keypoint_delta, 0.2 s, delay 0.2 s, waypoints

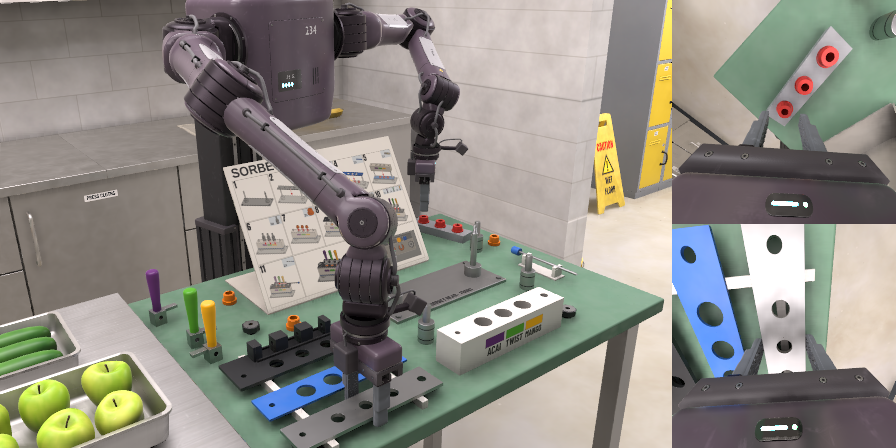R 30 585 785, 0 100 1, 58 1 -82, 58. L 213 534 1539, 0 100 0, -17 0 -99, 42. Base. Camera 604, -1 36 93, 100 2 0

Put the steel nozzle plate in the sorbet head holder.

R500490501509500485491500511 L501500501498499498498501498 B500499500
